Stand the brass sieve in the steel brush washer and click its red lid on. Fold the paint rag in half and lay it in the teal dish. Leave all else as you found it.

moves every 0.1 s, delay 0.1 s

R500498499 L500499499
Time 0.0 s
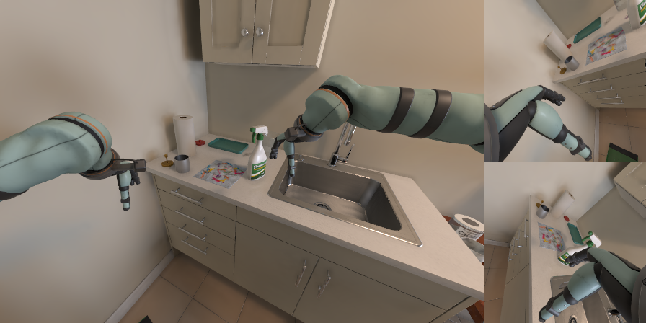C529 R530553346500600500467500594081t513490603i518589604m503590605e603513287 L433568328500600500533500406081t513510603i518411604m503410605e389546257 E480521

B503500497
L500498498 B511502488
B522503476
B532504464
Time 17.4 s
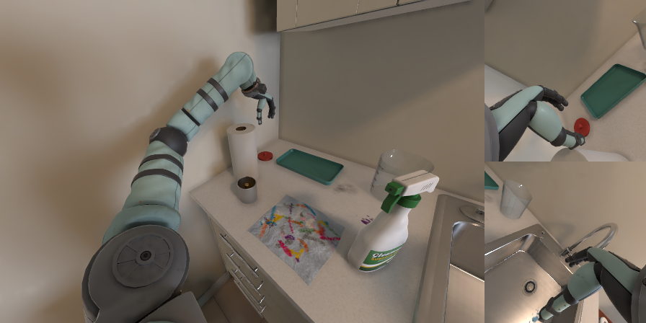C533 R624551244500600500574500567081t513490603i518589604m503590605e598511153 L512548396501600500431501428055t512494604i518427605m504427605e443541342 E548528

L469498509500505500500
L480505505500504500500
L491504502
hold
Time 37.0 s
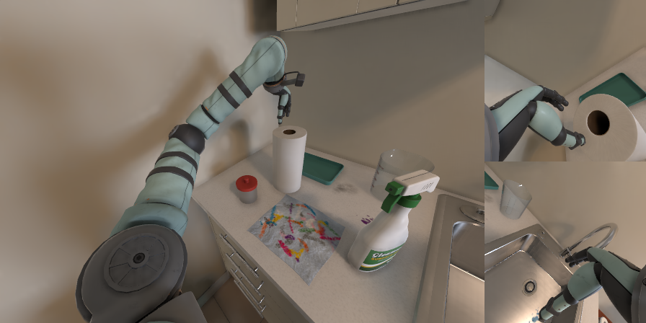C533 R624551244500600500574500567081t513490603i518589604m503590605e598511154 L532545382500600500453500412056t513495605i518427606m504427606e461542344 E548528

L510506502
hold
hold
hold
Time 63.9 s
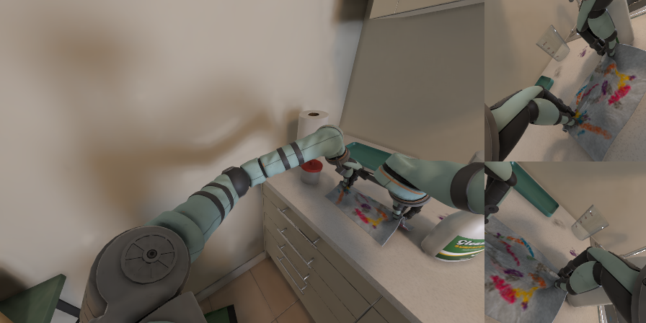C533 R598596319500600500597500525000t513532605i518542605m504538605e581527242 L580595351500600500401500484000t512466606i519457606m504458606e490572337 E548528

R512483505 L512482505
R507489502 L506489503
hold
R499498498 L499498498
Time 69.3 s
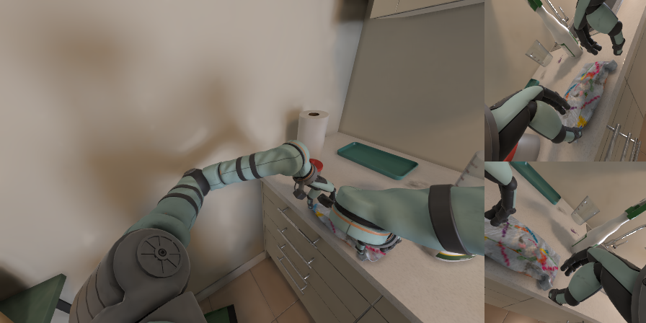C533 R564598296501600500598499521037t513514604i518564605m504564605e577515239 L549599331500600500400500495036t513485605i518436605m504437605e456576341 E548528

R498490474500505500500 L514498485500518500500
R498490471500505500500 L514497485501518500500
R499489470500504500500 L513497485500519500500e521507497
R500488469499503500500 L513497485500519500500
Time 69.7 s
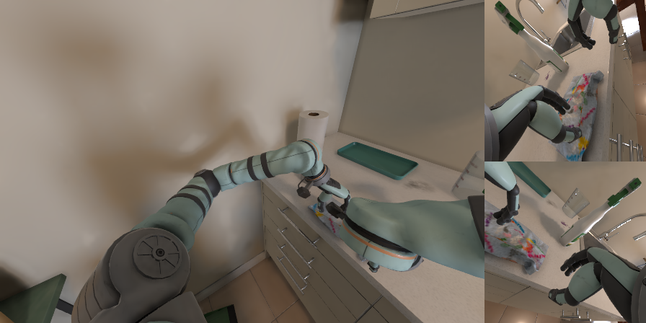C533 R563593284501600501599499514037t513514604i518564605m504564605e579509232 L556599324500600500403500526036t513485605i518436605m504437605e466579340 E548528

R500488469499502500500 L514497485500518500500
R501488470 L514497485500518499500
R505489472 L513497486500518499500
R509489475500498500500 L513497486500518500500
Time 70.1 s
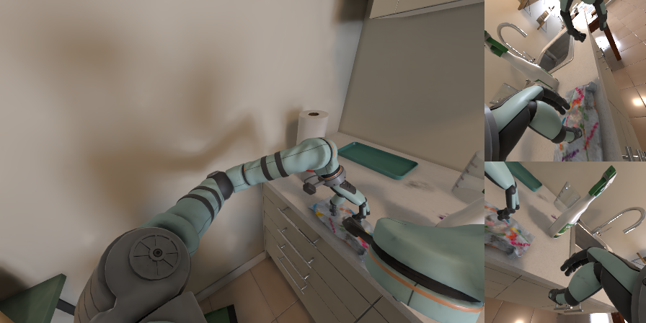C533 R564589271501600500599499512037t513514604i518564605m504564605e583503224 L562598319500600500415500552036t513485605i518436605m504437605e476579339 E548528

R512490479499496500500 L514497485500519500500
R514491483499496500500 L514497485500519500500
R517493490500496500500 L513498485500518500500
R518494497500496500500 L513498485500518500500
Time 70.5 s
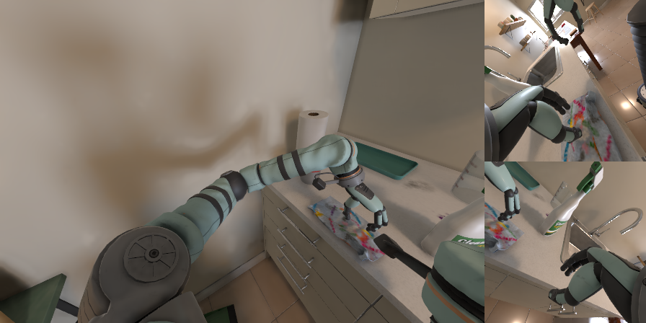C533 R569585265500600500598500518037t513514604i518564605m504564605e587500216 L567598313500600499431500572036t513485605i518436605m504437605e484578337 E548528

R515495499500496500500 L513500485500518500500
R512495498500497500500 L512502486501517500500
R509495497500497500500 L509503490501514499500
R506495497500498499500 L505504494500511499500
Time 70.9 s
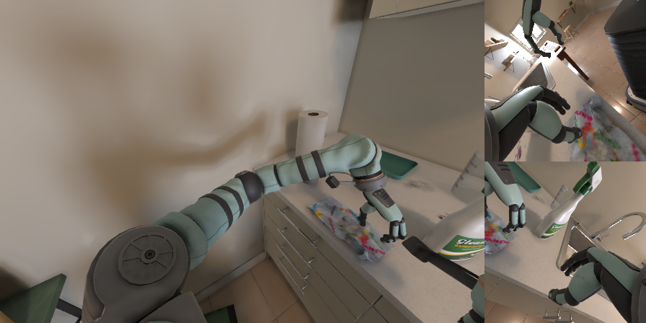C533 R576584264500600500597500523037t513514604i518564605m504564605e590500209 L573599308500600500452500588036t513485605i518436605m504437605e494577333 E548528

R502496498 L501502497500506500500
R500498499500499500500 L499500499
hold
hold
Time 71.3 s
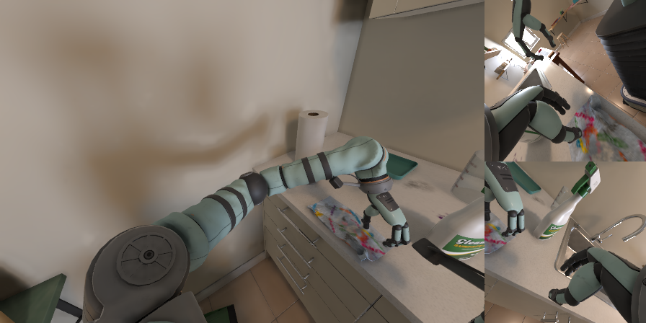C533 R577583264500600500597500525037t513514604i518564605m504564605e591499207 L574600307500600500459500591036t513485605i518436605m504437605e498577331 E548528

R499498499
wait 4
L499507499
L499515499
L499517500
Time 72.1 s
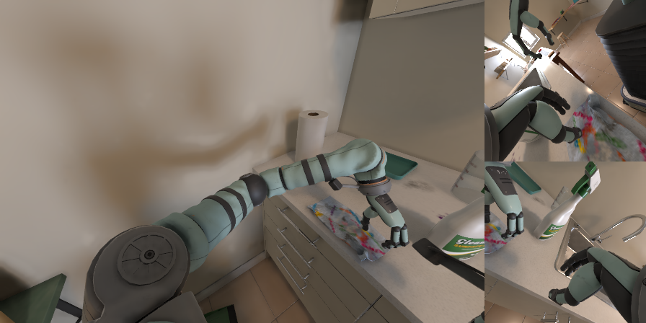C533 R577583264500600500597500525037t513514604i518564605m504564605e591499207 L574603307500600500459500591036t513485605i518436605m504437605e497578331 E548528

L499517499
L499515499e500512493
L499510499
R499499499 L499505499
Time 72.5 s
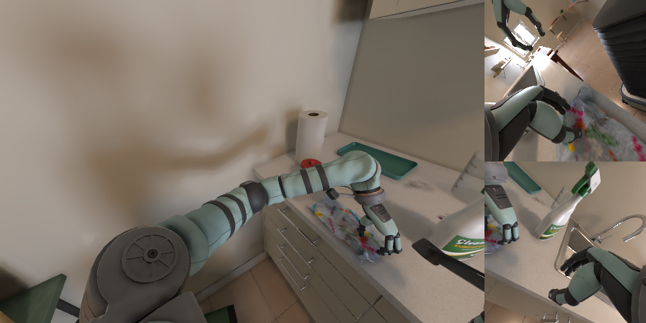C533 R577583264500600500597500525037t513514604i518564605m504564605e591499207 L574611307500600500459500591036t513485605i518436605m504437605e497584329 E548528

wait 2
Lt500499500
Lt500497500i500503500m500503500
L499500499t500495500i500505500m500505500
L500499500t500494500
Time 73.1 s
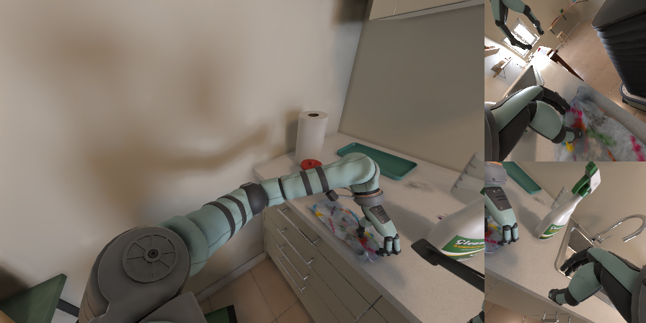C533 R577583264500600500597500525037t513514604i518564605m504564605e591500207 L574611307500600500459500591035t513485605i518438605m504438605e497584329 E548528

Li500505500m500505500
Lt500495500i500505500m500505500
L499500499t500495500i500505500m500505500
Lt500495500i500505500m500505500
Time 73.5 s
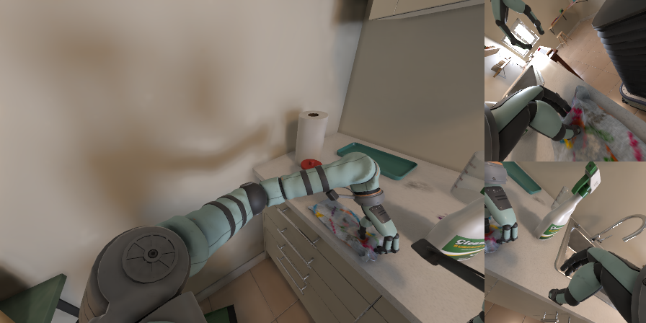C533 R577583264500600500597500525037t513514604i518564605m504564605e591500207 L574611307500600500459500591025t513480605i518443605m504443605e497584329 E548528

Lt500495500i500505500m500505500
L499501499t500495500i500505500m500505500
Lt500494500i500505500m500505500
Lt500494500i500505500m500505500
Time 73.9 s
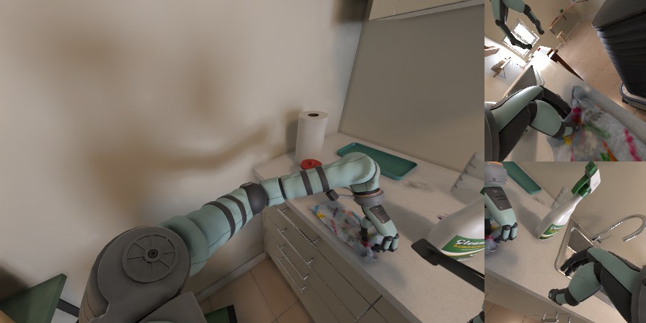C533 R577583264500600500597500525037t513514604i518564605m504564605e591500207 L574611307500600500459500591014t513475605i518448605m504449605e497584329 E548528

Lt500494500i500505500m500505500
L499500500t500493500i500505500m500505500
Lt500493500i500506500m500505500
Lt500493499i500506499m500505499
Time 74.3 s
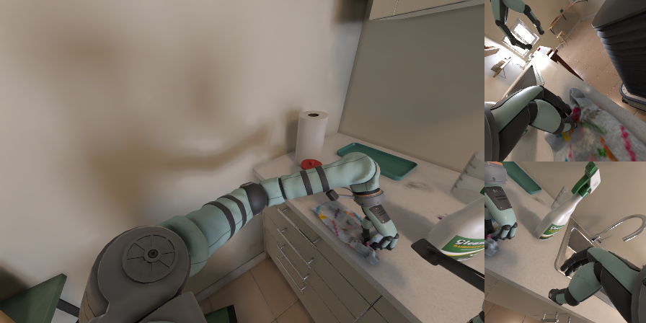C533 R577583264500600500597500525037t513514604i518564605m504564605e591500207 L574611307500600500459500591003t513470605i518454606m504455606e497584329 E548528

L499501499t500493499i500507498m500506499
Lt500489497m500503498
Lt502476491i498514494m500507496
Lt504465482i497522489m501511493
L499500499t505461479i497525487m501513493
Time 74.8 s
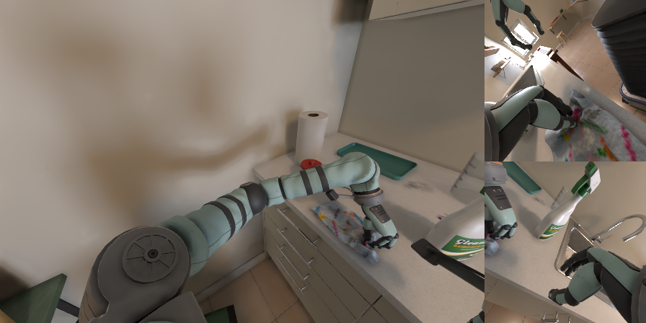C533 R577583264500600500597500525037t513514604i518564605m504564605e591500207 L574611307500600500459500591000t513469606i518456606m503456606e497584329 E548528

L500500499t506462479
hold
hold
Lt505461479
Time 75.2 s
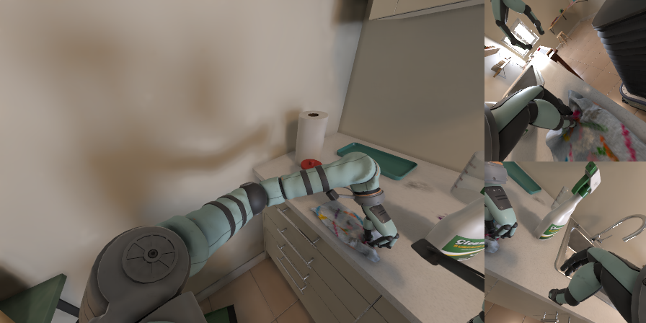C533 R577583264500600500597500525037t513514604i518564605m504564605e591500207 L574611307500600500459500591000t513468606i518457606m503458606e497584329 E548528

hold
L499496499
L499483499
L499467499
L499454499
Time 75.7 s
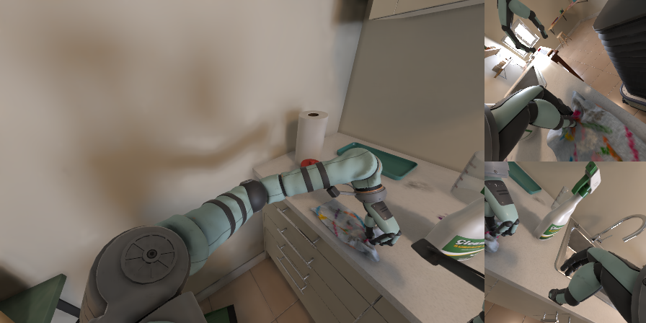C533 R577583264500600500597500525037t513514604i518564605m504564605e591499207 L574606307500600500459500591000t513468606i518457606m503458606e497582330 E548528

L499448499500499500500
L499450500499496500500
L499457502499491500500
L499466506499486500500
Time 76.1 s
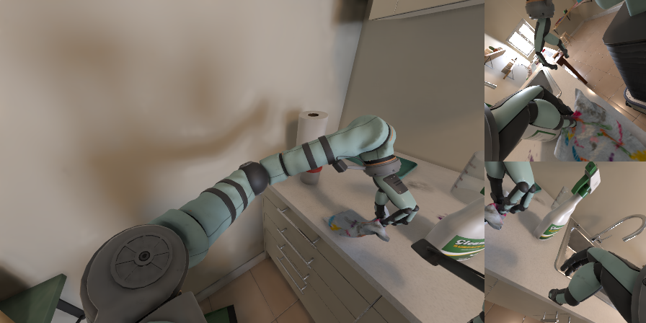C533 R577583264500600500597500525037t513514604i518564605m504564605e591499207 L574585308500600500454500589000t513468606i518457606m503458606e499569333 E548528

L498473511499483500500
L498478516499482500500
L498481519499482500500
L498484522499481500500
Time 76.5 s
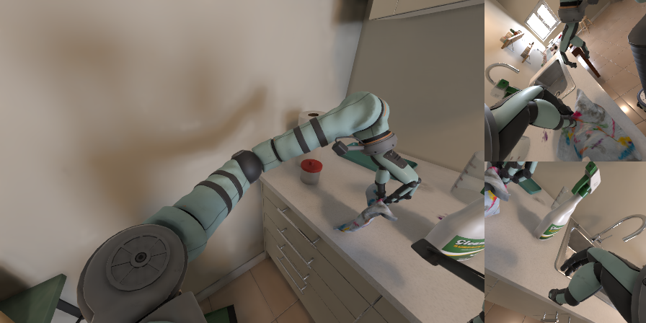C533 R577583264500600500597500525037t513514604i518564605m504564605e591499207 L574574313500600498433501574000t512468606i518457606m503458606e495561337 E548528

L497486524499481500500
L497487524499481500500e491495505
L498488524499481500500
L498489524499482500500
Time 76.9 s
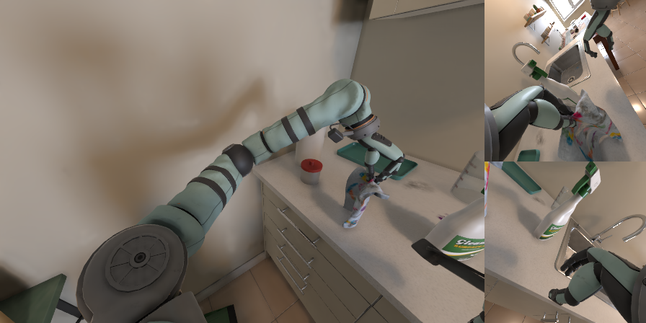C533 R577583264500600500597500525037t513514604i518564605m504564605e591499207 L573568326500600496413502549000t512468606i518457606m503458606e489557340 E548528

L497488524500482500500
L497488524500481500500
L497488524499481500500
L498488523499482500500
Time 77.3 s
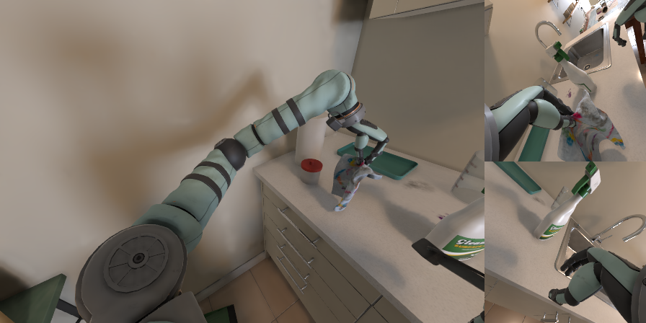C533 R577583264500600500597500525037t513514604i518564605m504564605e591499207 L572563337501600495403503522000t512468606i518457606m503458606e484553342 E548528

L498487521500483500500
L498488517500486500500
L498491511500490500500
L499495504500495500500
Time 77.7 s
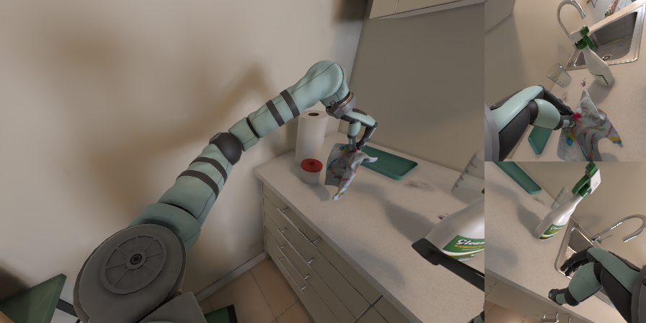C533 R577583264500600500597500525037t513514604i518564605m504564605e591499207 L571559345502600494400503502000t512468606i518457606m503457606e483550342 E548528

hold
hold
hold
hold
